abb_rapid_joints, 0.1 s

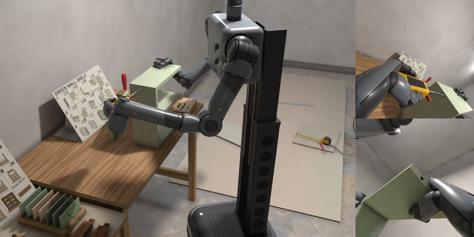R joints -41 48 -9 102 10 80 30, 334 -326 334, 74 67 -2, 2 1 100, 11, tips 17 32 123, 25 59 124, 6 60 124, -14 60 121. L joints 23 14 -2 87 92 -82 14, 549 33 336, -55 -81 -21, -83 56 1, 35, tips 17 -21 123, 26 -72 125, 6 -73 125, -14 -67 121. Torso joints 800. Base. Camera 558 1568 1092, -14 -86 -48, -98 17 -1
T_ROB_R: MoveAbsJ [-40.6,48.0,-9.1,102.5,10.5,80.2,29.8], vmax, fine, tool0;
T_ROB_R: g_MoveTo 11.0;
T_ROB_R: Set_thumb [16.7,32.1,123.2];
T_ROB_R: Set_index [24.6,59.2,124.1];
T_ROB_R: Set_middle [5.6,59.9,124.2];
T_ROB_R: Set_ring [-13.7,60.0,120.8];
T_ROB_L: MoveAbsJ [23.0,13.8,-1.9,87.2,92.3,-82.0,13.7], vmax, fine, tool0;
T_ROB_L: g_MoveTo 34.8;
T_ROB_L: Set_thumb [17.3,-21.1,123.3];
T_ROB_L: Set_index [25.8,-72.2,124.8];
T_ROB_L: Set_middle [5.6,-72.7,124.8];
T_ROB_L: Set_ring [-14.4,-67.4,120.7];
Set_torso [800.0];
Set_base [0.0,0.0,0.0];

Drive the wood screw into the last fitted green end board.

T_ROB_R: MoveAbsJ [-40.9,47.9,-9.1,103.0,10.7,79.9,29.9], vmax, fine, tool0;
T_ROB_R: g_MoveTo 0.2;
T_ROB_R: Set_thumb [28.0,84.5,87.0];
T_ROB_R: Set_index [21.8,28.9,106.6];
T_ROB_R: Set_middle [5.6,43.5,115.5];
T_ROB_R: Set_ring [-12.7,50.0,116.8];
T_ROB_L: MoveAbsJ [22.5,13.7,-2.1,88.0,92.1,-81.8,14.0], vmax, fine, tool0;
T_ROB_L: g_MoveTo 20.0;
T_ROB_L: Set_thumb [26.7,-76.3,92.2];
T_ROB_L: Set_index [22.8,-38.0,111.6];
T_ROB_L: Set_middle [5.6,-52.2,117.5];
T_ROB_L: Set_ring [-15.5,-60.5,118.8];
Set_base [0.1,0.0,0.0];
